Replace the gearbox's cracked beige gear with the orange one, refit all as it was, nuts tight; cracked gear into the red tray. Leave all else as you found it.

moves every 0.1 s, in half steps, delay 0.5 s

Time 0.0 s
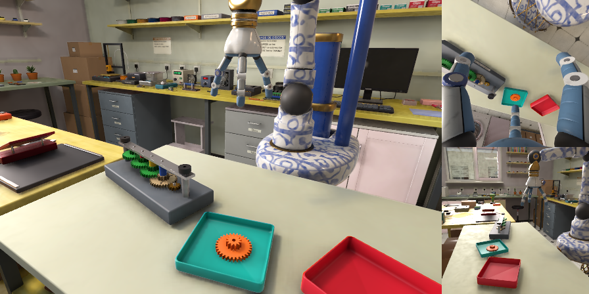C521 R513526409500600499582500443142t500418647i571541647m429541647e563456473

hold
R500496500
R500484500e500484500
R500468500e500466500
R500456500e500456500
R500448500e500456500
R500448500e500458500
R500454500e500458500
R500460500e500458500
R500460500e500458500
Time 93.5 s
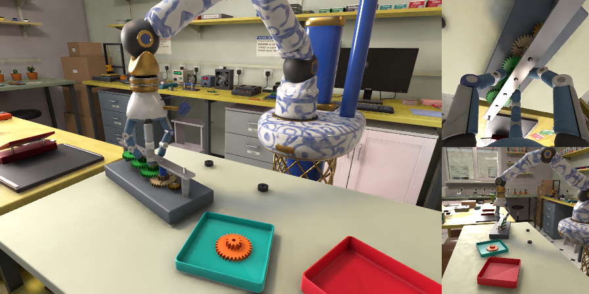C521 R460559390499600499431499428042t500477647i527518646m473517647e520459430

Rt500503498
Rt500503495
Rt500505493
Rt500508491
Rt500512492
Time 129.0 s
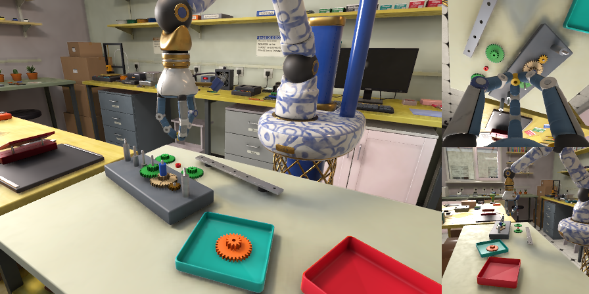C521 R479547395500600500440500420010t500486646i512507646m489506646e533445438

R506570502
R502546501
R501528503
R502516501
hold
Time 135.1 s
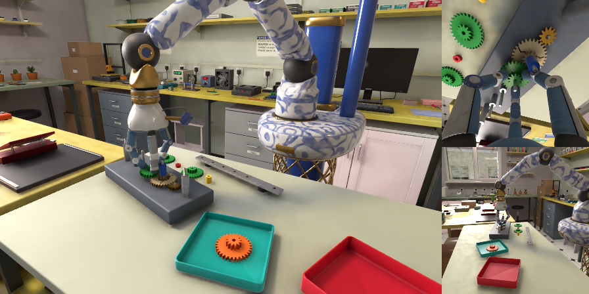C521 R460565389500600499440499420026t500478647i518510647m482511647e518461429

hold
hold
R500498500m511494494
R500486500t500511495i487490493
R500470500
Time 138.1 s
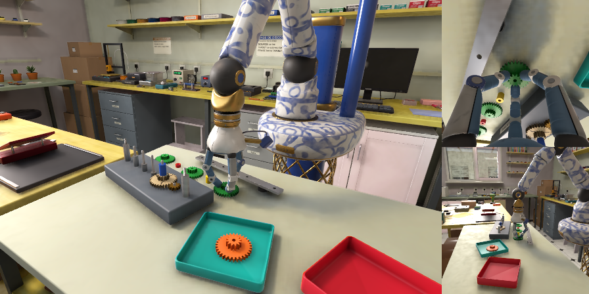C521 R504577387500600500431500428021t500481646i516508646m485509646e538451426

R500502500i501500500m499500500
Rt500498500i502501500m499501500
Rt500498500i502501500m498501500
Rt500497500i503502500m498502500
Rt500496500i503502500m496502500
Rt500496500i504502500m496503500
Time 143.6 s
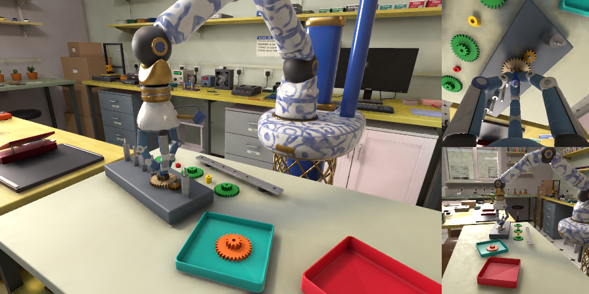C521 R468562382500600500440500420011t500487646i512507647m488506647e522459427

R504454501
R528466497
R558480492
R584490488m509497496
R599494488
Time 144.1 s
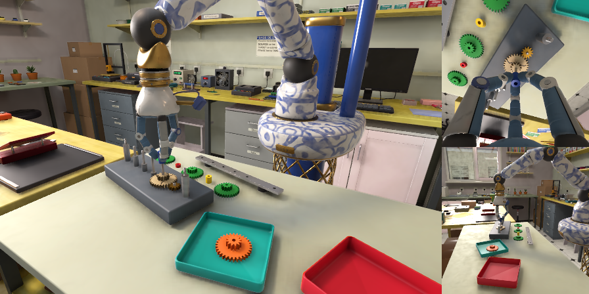C521 R468553382500600500440500420011t500487646i512507647m488506647e524457429

R603498488
R603504488t500507497i490494495m510496495
R599518488i489493494m511496495
R593536489m511495494
R578558491e530504479
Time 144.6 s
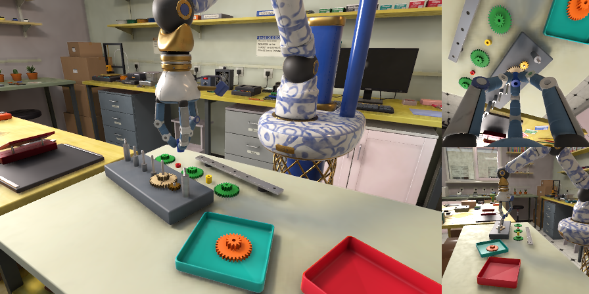C521 R482547380500600500440500420011t500487646i512507647m488507647e532449431

R562574493t500508496i488493493m511495494e517516466
R541586496e501526462
R524588499500500500500e488532459
R510570499
R503548499
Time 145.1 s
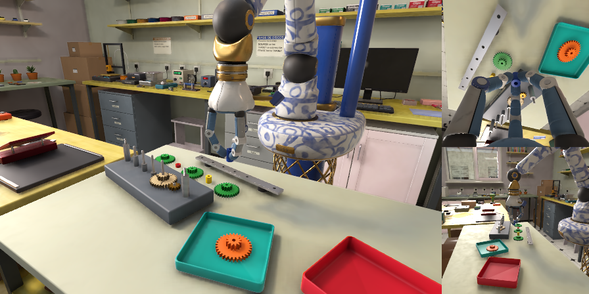C521 R508553377500600500440500420010t500487646i512506647m489507646e544443433

R500528500
R500516500
hold
hold
hold
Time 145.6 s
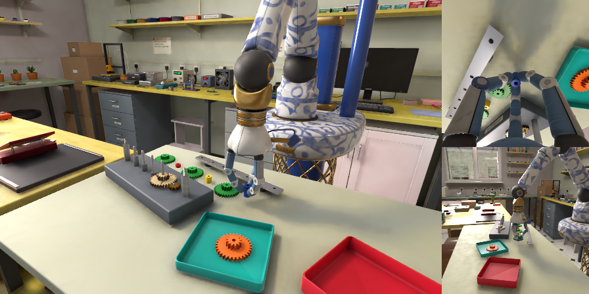C521 R516574376500600500440500420010t500487646i512506647m489507646e545450423

Rt500506497i490496495m508496496
Rt500502499i497498499m503499499
Rt500499500i501500500m499500500
Rt500499500i501500500m499501500
Rt500498500i501501500m499501500
Rt500498500i502501500m498501500
Rt500494500i505503500m495503500
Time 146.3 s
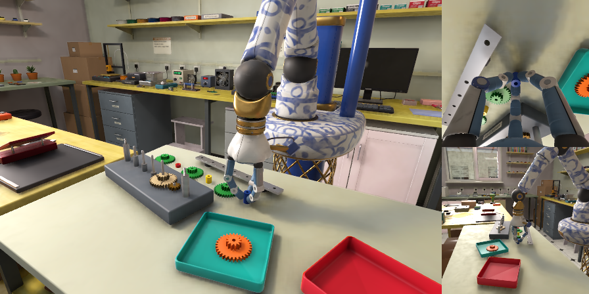C521 R516577376500600500440500420010t500487646i512506647m489507646e544452421

Rt500489500i509506500m490505500
hold
hold
hold
hold
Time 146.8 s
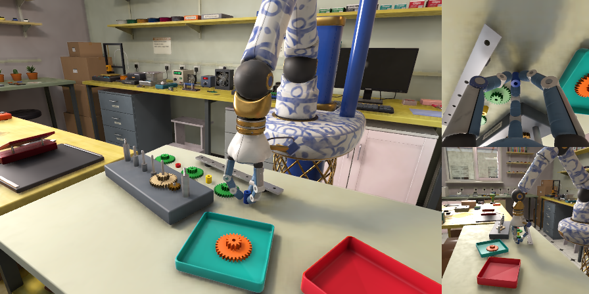C521 R516577376500600500440500420016t500484646i515507647m487508647e544452421

R500496500
R500484500
R499468502
R494444501
R487422501
R466416504
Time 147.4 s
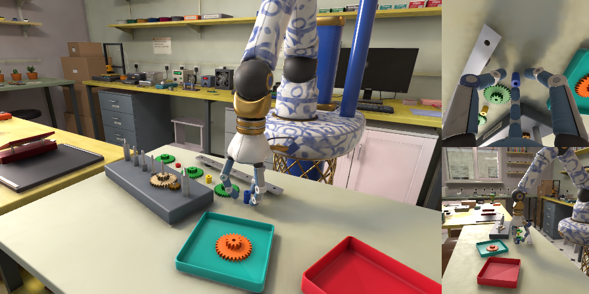C521 R516577376500600500440500420037t500474646i523513647m477513647e544452421

R443422506
R422442509
R407464511500502500500
R400482511
R397496512
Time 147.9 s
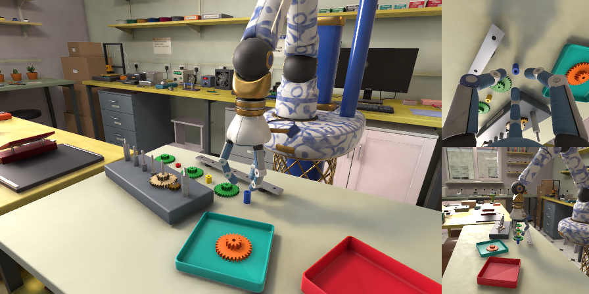C521 R515565376500600500440500420037t500474646i523513647m477513647e546447427

R397502512
R399504513
R411506512
R430510509
R462512504
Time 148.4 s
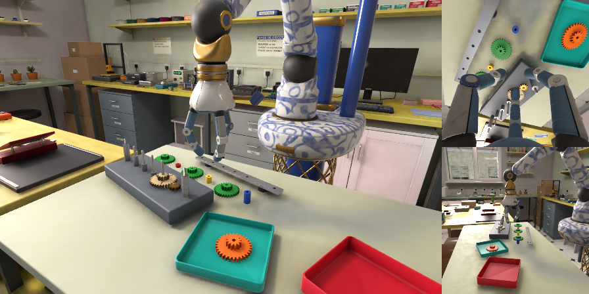C521 R494551379500600500439500420037t500474646i523513647m477513647e539446431

R488512500
hold
R502502501
hold
hold
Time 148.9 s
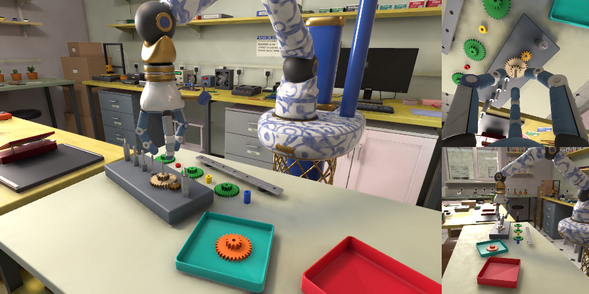C521 R469552382501600500439500420037t500474646i523513647m477513647e525455429

hold
hold
hold
R500510500
R500524500
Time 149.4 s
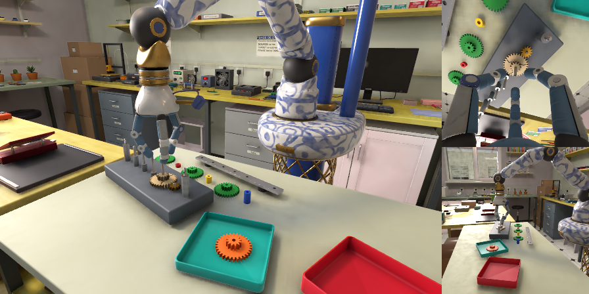C521 R468554382500600500439500420037t500474646i523513647m477513647e524456428

R500544500
R501556498
R501548498
R502532501
R501514503
hold
R500500500
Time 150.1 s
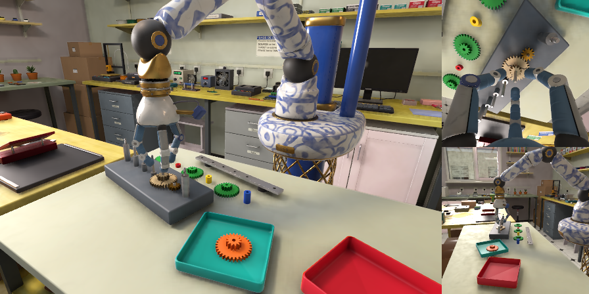C521 R468561382500600500439500420037t500474646i523513647m477513647e523458427

hold
hold
Rt500502500i497498500m503499500
Rt500505500i495497500m505498500
Ri495497500
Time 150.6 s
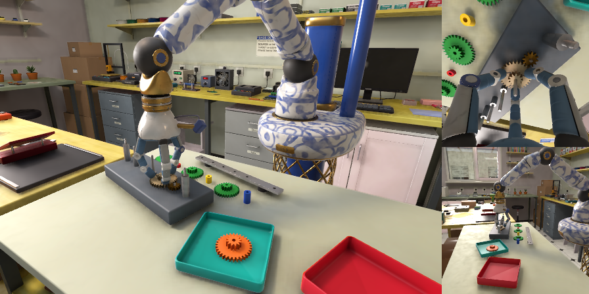C521 R468567382500600500439500420037t500474646i523513647m477513647e521461425

Rt500504500i495497500m505497500
Rt500504500i495497500m505497500
Rt500505500i494497499
Rt500501500i497499499m502499499
Rt500504498i492496496m507496496
Rt500509495i487493493m512493493
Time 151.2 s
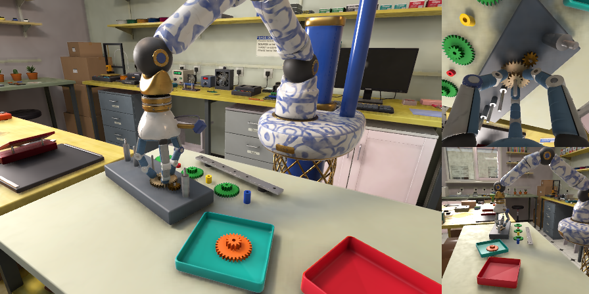C521 R468567382500600500439500420029t500478646i519511647m481511647e521461425

Rt500511495i485491492m514492493
Ri486491492
Rm512492494
R500498500
R500486500
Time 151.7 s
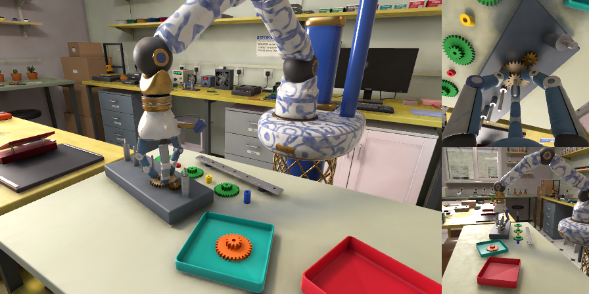C521 R468567382500600500439500420023t500479647i517510647m484510647e521461425

R500470500
R500458500
R500452500
R500452500
R500450500
R500450500
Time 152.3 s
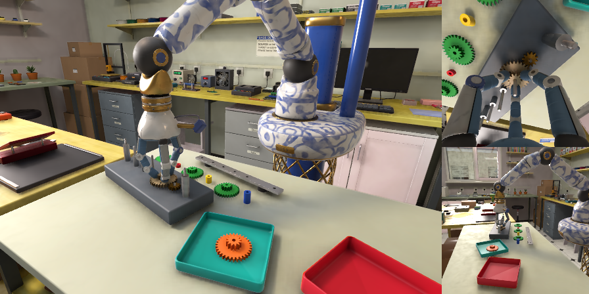C521 R468566381500600500440500420021t500480646i517509647m485509646e521461425

R505454496
R530468479
R559482457t500510495i487493493m513494493
R579492444
R587498440
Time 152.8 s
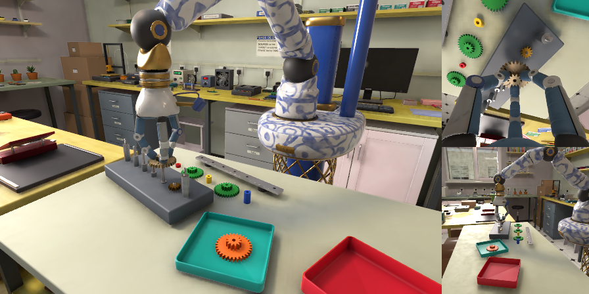C521 R468554382500600500439500420021t500480646i516508646m484508646e524456428

R588498438
R590500439
R590500439
R588500438
R588500438
